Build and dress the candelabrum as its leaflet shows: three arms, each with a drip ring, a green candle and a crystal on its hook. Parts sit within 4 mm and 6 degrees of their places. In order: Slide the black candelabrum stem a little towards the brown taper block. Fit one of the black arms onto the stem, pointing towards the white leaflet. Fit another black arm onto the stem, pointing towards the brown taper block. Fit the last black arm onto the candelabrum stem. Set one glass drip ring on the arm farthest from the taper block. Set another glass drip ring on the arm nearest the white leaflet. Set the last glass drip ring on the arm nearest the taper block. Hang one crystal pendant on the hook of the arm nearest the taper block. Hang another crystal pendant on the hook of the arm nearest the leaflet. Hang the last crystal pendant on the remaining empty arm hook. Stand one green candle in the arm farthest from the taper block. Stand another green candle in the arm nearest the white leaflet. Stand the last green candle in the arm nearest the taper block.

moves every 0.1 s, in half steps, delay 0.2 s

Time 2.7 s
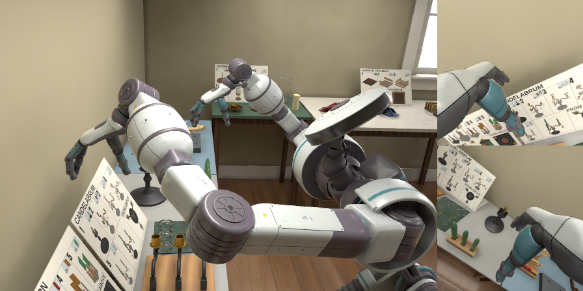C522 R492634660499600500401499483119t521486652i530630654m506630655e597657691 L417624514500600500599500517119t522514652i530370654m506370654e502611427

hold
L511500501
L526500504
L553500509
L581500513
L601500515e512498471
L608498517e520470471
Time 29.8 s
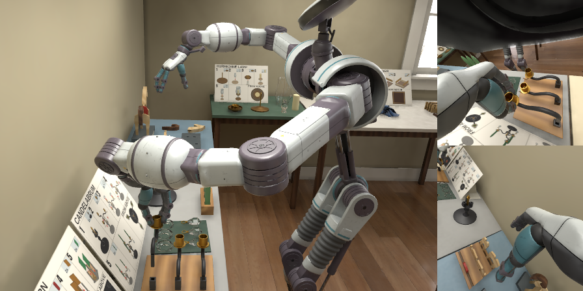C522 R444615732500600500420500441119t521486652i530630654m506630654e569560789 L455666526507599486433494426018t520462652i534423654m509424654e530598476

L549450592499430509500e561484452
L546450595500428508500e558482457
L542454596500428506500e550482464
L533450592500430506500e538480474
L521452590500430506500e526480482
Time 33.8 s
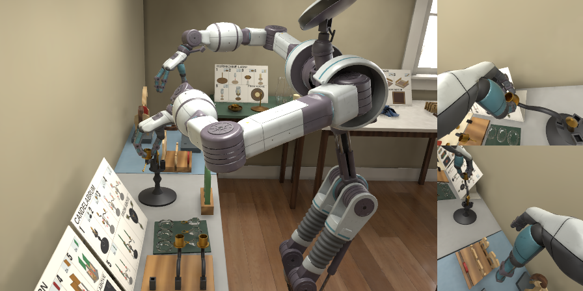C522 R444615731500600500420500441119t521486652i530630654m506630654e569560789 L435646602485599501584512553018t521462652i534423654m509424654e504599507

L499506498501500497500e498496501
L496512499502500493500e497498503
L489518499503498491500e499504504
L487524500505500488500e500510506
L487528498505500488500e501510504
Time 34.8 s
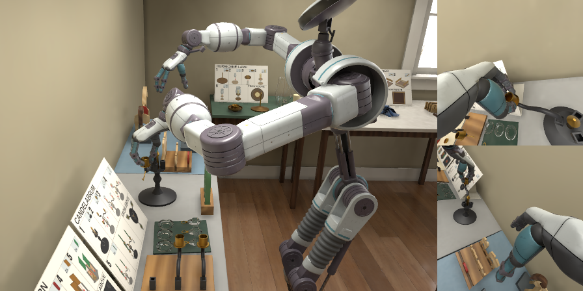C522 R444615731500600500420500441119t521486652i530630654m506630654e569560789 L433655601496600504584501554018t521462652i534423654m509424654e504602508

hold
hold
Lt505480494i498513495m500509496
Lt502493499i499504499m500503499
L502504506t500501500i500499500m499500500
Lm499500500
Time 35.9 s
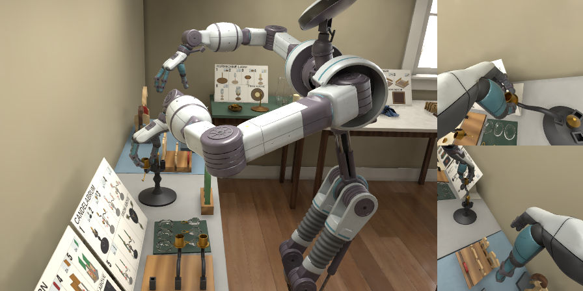C522 R444615731500600500420500441119t521486652i530630654m506630654e569560789 L433655602496600504584501554023t521464652i534421654m509420654e504603508

Lt501512501i500488500m500485499
Lt500512501i500489500m500488500
Lt500512500i500491500m500491500
Lt500511500i500490500m500492500
Lt500511500i500490500m500491500
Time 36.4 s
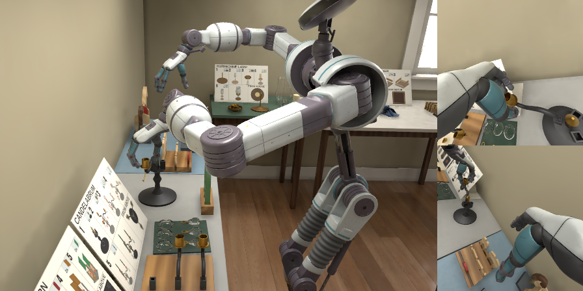C522 R444615732500600500420500441119t521486652i530630654m506630654e569560789 L433655602496600504585501553059t521481653i534403654m509401654e504603508

Li500492500
hold
hold
hold
hold
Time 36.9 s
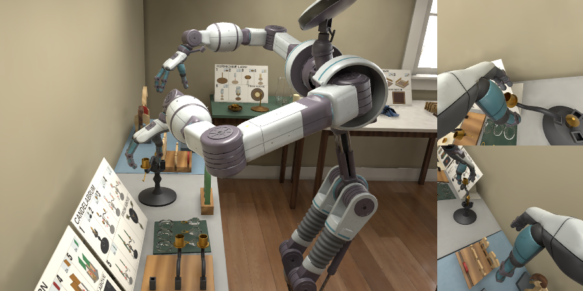C522 R444615731500600500420500441119t521486652i530630654m506630654e569560789 L433655602496600504584501554080t521492653i534392654m509392654e504603508

hold
L500498500
L500490500
L502476499
L501454497
L503440491502502499500e502468485
L514458458515518493500e539478431
L528488422529534485500e588498377
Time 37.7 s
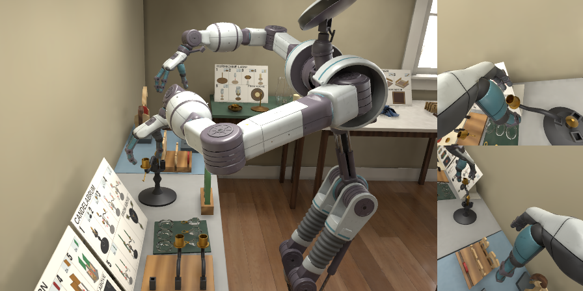C522 R444615732500600500420500441119t521486652i530630654m506630654e569560789 L433646601496600506585500552080t521492653i534392654m509392654e504599507

L536516393539540477500e620514352
L535524384543538476500e628514366
L536532386540536473500e621510389
L536534393534536473500e607506413
L538536398525536478500e590502432
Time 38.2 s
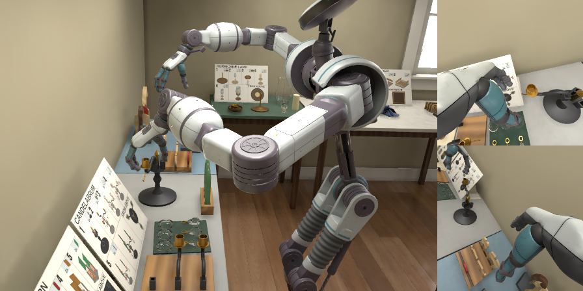C522 R444615731499600500420499441119t521486652i530630654m506630654e569560789 L442649579518593531594474522080t521492653i534392654m509392654e529600477

L540536400514538485500e578500447
L544534399505542494500e570496455
L551534401497544503500e569492458
L557534405488548516500e576488456
L560532410483550526500e586482454
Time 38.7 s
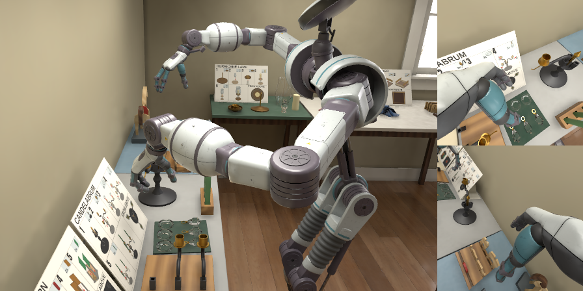C522 R444615731500600500420500441119t521486652i530630654m506630654e569560789 L454657554538588529592464486080t521492653i534392654m509392654e549600464

L561530414482550537500
L562532416482548543500
L563538420484544545500
L555536427488540541500
L540534446494530529500
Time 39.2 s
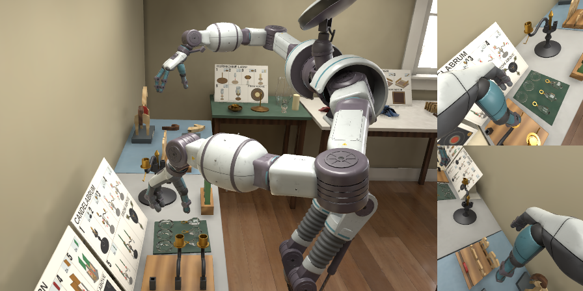C522 R444615732500600500420500441119t521486652i530630654m506630654e569560789 L468666531515599502587488452080t521492653i534392654m509392654e575594452

L522528468496520516500
L507518489500510506500
hold
hold
hold
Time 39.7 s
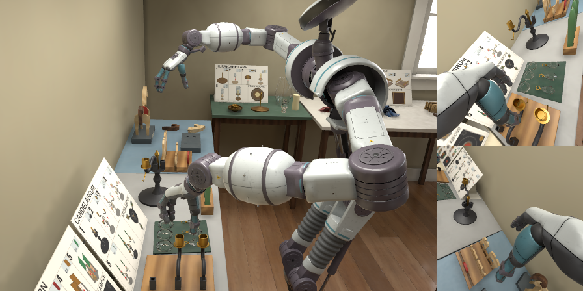C522 R444615732500600500420500441119t521486652i530630654m506630654e569560789 L473672523500600498579499438080t521492653i534392654m509392654e587590449

hold
hold
L498508501t500497500i500502500m500502500
L498518501500502500500t500493500i500506500m500505500
L498536501t500490500i500509500m500508500
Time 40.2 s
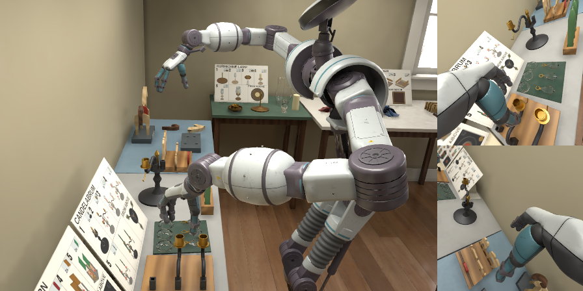C522 R444615731500600500420500441119t521486652i530630654m506630654e569560789 L473673523500600498579499439077t521491653i534393654m509393654e586590450

L497546499500502500500t500489500i500510500m500510500
L497550499500502500500t500490500i500511500m500511500
L499544498t500491500i500511500m500511500
L500532500t500491500i500511500m500511500
L500522500t500491500i500511500m500511500
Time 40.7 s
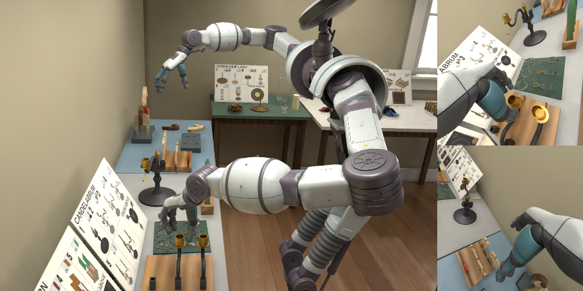C522 R444615731500600500420500441119t521486652i530630654m506630654e569560789 L473684523500600498578499437045t521475653i534410655m509410654e584594450

Lt500491500i500511500m500511500
Lt500490500i500510500m500510500
Lt500490500i500505500m500505500
Lt499500500i500503500m499500500
Lt501491497i499505498m499505498
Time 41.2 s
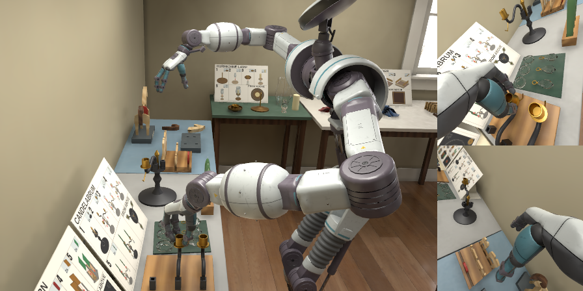C522 R444615731500600500420500441119t521486652i530630654m506630654e569560789 L473685523500600498578499437022t521465654i534423655m509422655e584595451

Lt502480493i498510496m499511495
Lt502481494i498509497m500510496
Lt502481494
L501500502496500501500t502480494i498509497m500510496
L501498504490500503500
L502498508483500505500
L500492508483500507500t502479493i499510497
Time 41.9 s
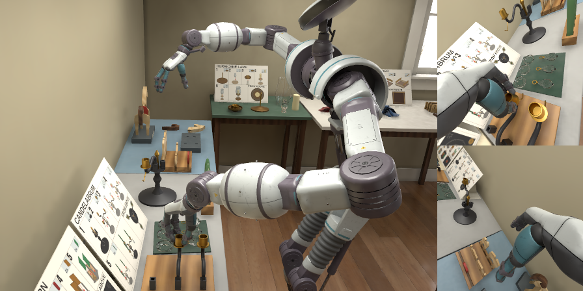C522 R444615731500600500420500441119t521486652i530630654m506630654e569560789 L473686523499600495578498437019t521463653i533424654m509423654e584595451

L500484506485500507500t503475491i499512496m499512495
L499474504490500503500t503472490i498513496m499513494
L501464504t503471489m499514493e497486499
L501456502498500501500e503476495
L500450500t503475491i498513496m499513494e505480496
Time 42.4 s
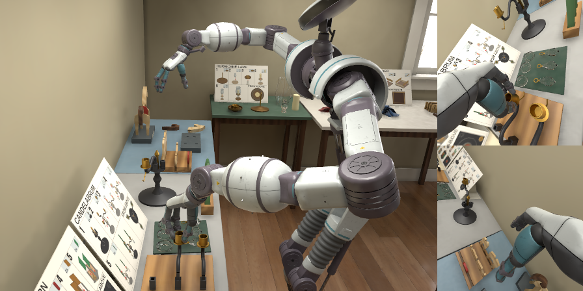C522 R444615731500600500420500441119t521486652i530630654m506630654e569560789 L473680524495599485578494438018t521462653i534424654m509423654e583595451

L500444508500504500500t503472490i498514495m499515494
L499442525502510499500t503475491i498513495m499513494
L498446553503518497500t503473490m499514494
L496454583505526496500t503472489i497514495
L496466604505530496500
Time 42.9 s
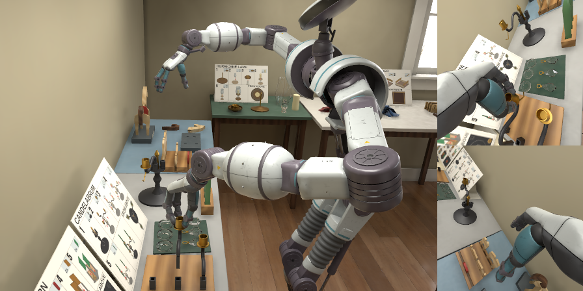C522 R444615731500600500420500441119t521486652i530630654m506630654e569560789 L473667531494599487572495431018t522462653i534425654m508424654e583591450

L494472611505532496500e427524522
L494472615507532496500e418524527
L496472614506532494500e414524533
L496474616506532494500e410528540
L495472619505532494500e406526548
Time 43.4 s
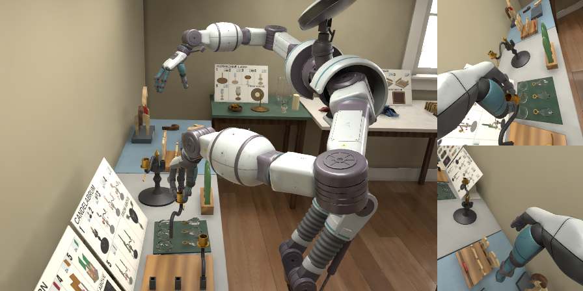C522 R444615731500600500420500441119t521486652i530630654m506630654e569560789 L471660560496600494550497414018t522462652i534424654m508424654e564598456

L497476620505534494500e403526553
L495474621505534494500e401522560
L495474619505534494500e401520566
L495470619505532494500e400516575
L497472620505532494500e399514581
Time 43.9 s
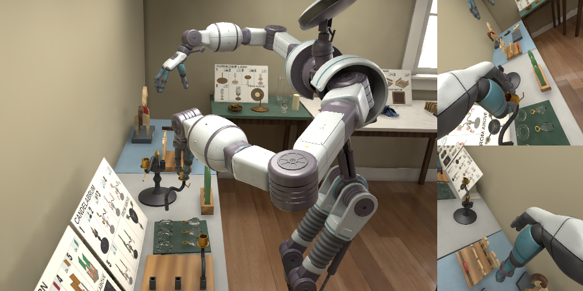C522 R444615731500600500420500441119t521486652i530630654m506630654e569560789 L470653590499600499523499403018t522462652i534424654m508424654e540603470

L497472620502534493500e400512589
L495470621501534496500t502472490m500514493e403506599
L498468622501532496500e407500606
L500468621499532496500e411494611
L503466618497534497500e415490616
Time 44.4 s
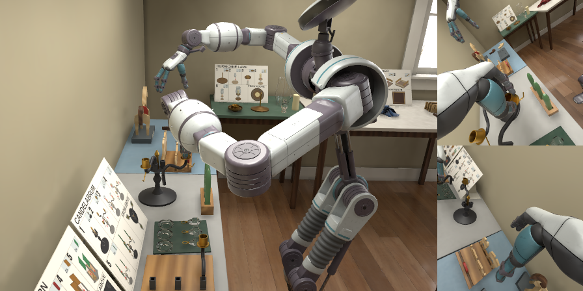C522 R444615731500600500420500441119t521486652i530630654m506630654e569560789 L470646620505600500494500400018t522462652i534425654m509424654e515606493

L502462616496534499500e422482620
L504464614494532502500e429478622
L502474596494528502500e445480607
L499492565496522501500e463490578
L495500531498514501500e482496543
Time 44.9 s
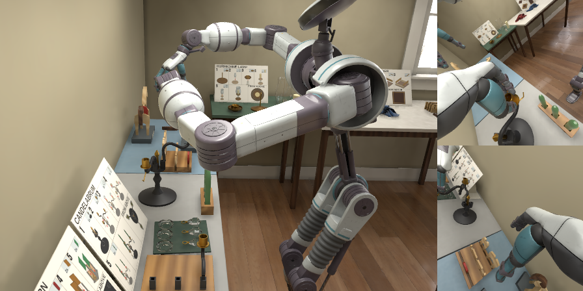C522 R444615732500600500420500441119t521486652i530630654m506630654e569560789 L470639647505600494467496406018t521462652i534425654m509424654e496602522

L497502509e493500519
Le499498504
L501498497
hold
hold
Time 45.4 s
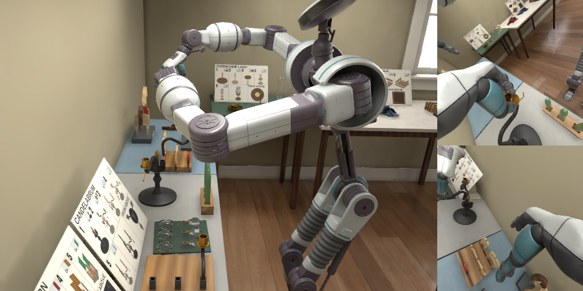C522 R444615731500600500420500441119t521486652i530630654m506630654e569560789 L469639650504600493463495407018t521462652i534425654m509424654e494601528

L497506499503502501500
L497512497504502501500
L498516494506502500500
L499514496504502501500
L499512498
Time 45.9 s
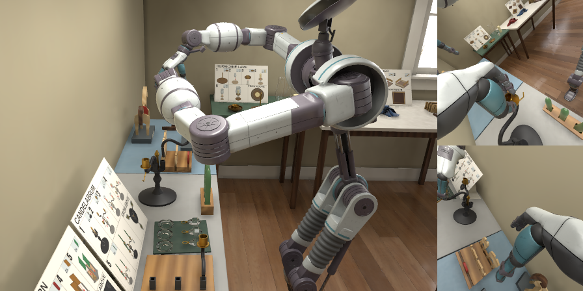C522 R444615732500600500420500441119t521486652i530630654m506630654e569560789 L469641649504600496462498408018t521462652i534425654m509424654e495604527

L501512502
L501510502
L501508502
L501506502
L501504502
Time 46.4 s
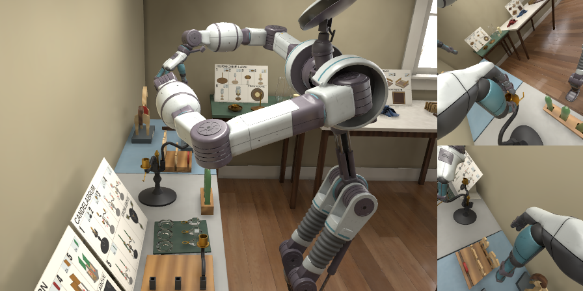C522 R444615732500600500420500441119t521486652i530630654m506630654e569560789 L469644649504600497461498408018t521462652i534425654m509424654e496606527

L499502503
L499502503
L502506499503500501500
L505512494506500505500
L508518491509500508500
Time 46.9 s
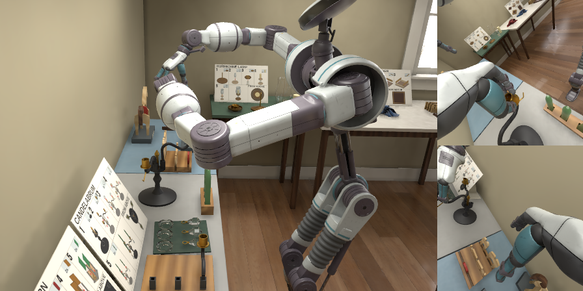C522 R444615732500600500420500441119t521486652i530630654m506630654e569560789 L469646650503600497461499408018t522462652i534424654m509424654e496607527

L510524491509500510500
L509530489509500510500
L505528490507500508500
L503524495506500505500e511510482
L499516498e506504492
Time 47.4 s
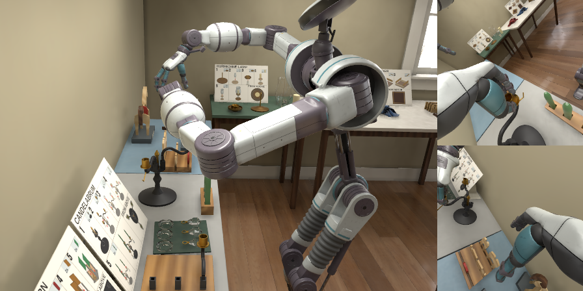C522 R444615731500600500420500441119t521486652i530630654m506630654e569560789 L471653648496600504462502408018t522462652i534424654m509424654e500613521

L497508499
Lt501473490m499515493
L497502499
hold
hold
Lt500486496i499507498m500508497
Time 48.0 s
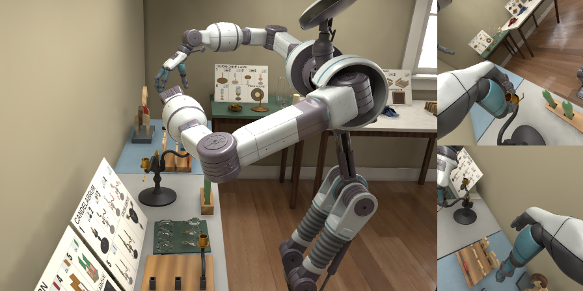C522 R444615731500600500420500441119t521486652i530630654m506630654e569560789 L471654648496600505462503408018t521462652i534424654m509424654e501613520

L497502499t500501500i500501500m500501500
Li500499500m500499500
hold
L496502499t499500500i499500500
Lt500501500i499500500m500500499
Lt500505500i500496500m500495500
Lt500508500i500490499m500490499
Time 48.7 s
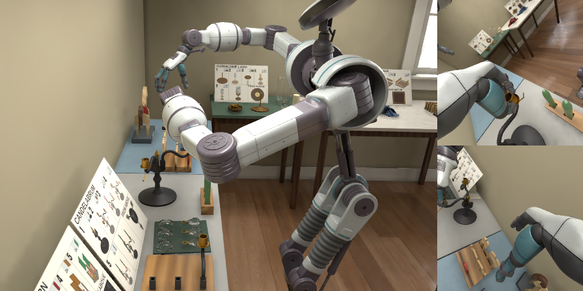C522 R444615731500600500420500441119t521486652i530630654m506630654e569560789 L471654648496600505462503408023t521464652i534421655m509421654e501613520

Lt500510501i500486499m500487500
Lt500511500i499485499m500488500
Lt500511501i500489501m500490501
Lt500512500i500491500m500491500
Lt500512500i500492500m500490500
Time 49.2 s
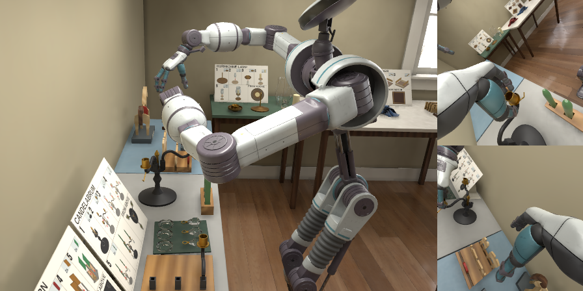C522 R444615731500600500420500441119t521486652i530630654m506630654e569560789 L470655647496600505462503408054t521479653i533403654m509404654e501613520

Lt500510500i500491500m500490500
hold
hold
hold
hold
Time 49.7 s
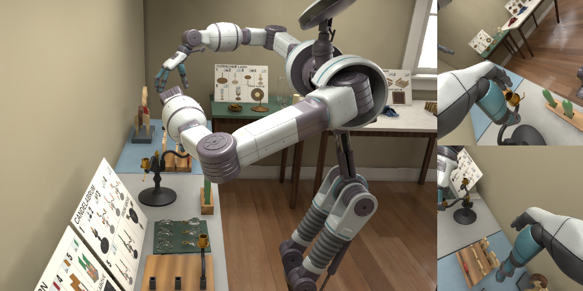C522 R444615731500600500420500441119t521486652i530630654m506630654e569560789 L470654647496600505462503408080t521492653i534392654m509392654e501613520

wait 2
L500494500
L502480499
L503460495
L503440489500498500500
L505446463506494500500
L510474424515492502500e548506410
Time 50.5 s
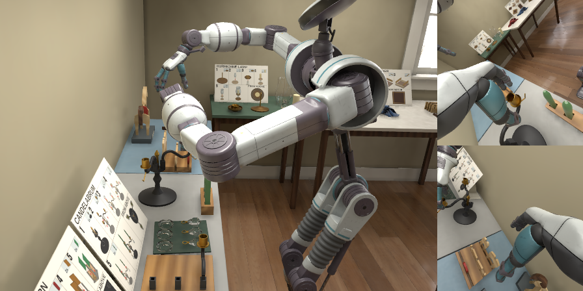C522 R444615732500600500420500441119t521486652i530630654m506630654e569560789 L471647647496600505462503408080t521492653i534392654m509392654e501610519

L512508390521488502500e583528376
L514520374525486501500e604536368
L513522373525486501500e618534374
L515530374525486501500e627532381
L514530376524486503500e632524390
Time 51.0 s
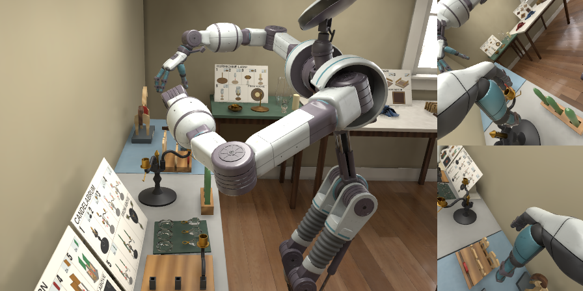C522 R444615731499600500420499441119t521486652i530630654m506630654e569560789 L473646625493598520470517406080t521492653i534392654m509392654e521615491

L516532376522484504500e634514400
L515532374520484502500e632502411
L518532375515484502500e626490421
L516532376511486501500e615480433
L519530379506488500500e606470442
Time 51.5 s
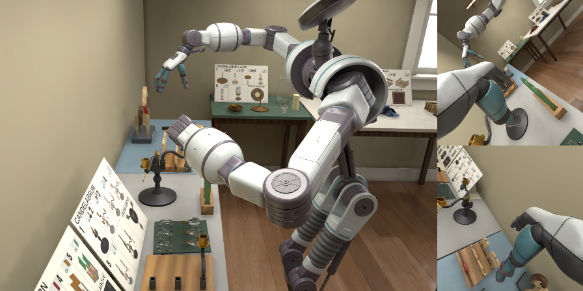C522 R444615731499600500420499441119t521486652i530630654m506630654e570560789 L477653592486591538483535408080t521492653i534392654m509392654e554618467

L520528381500488500500e595458450
L520528383493488498500e583452458
L522528382486490494500e570446464
L525526384478490490500
L525526385471492486500
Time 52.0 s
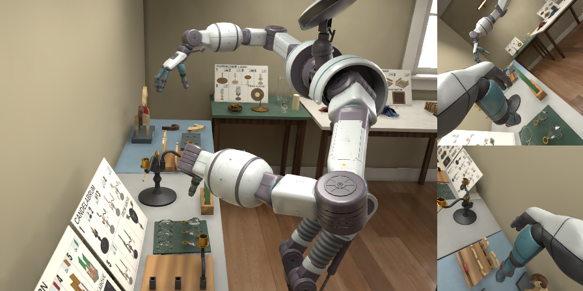C522 R444615731500600500420499441119t521486652i530630654m506630654e569560789 L482660565482591537492536407080t521492653i534392654m509392654e577607455

L527526391465492482500
L524526396462492480500
L524528401462490480500
L519530419469492482500
L514528443479494488500
